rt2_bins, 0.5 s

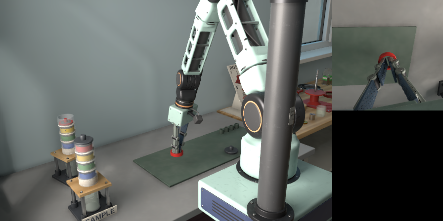R 489 -79 876, 18 5 -98, -25 97 0, 15. Base. Camera -412 620 1436, 76 -55 -34, -60 -80 -3

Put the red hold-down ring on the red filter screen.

0 163 180 195 128 128 128 228 128 128 128
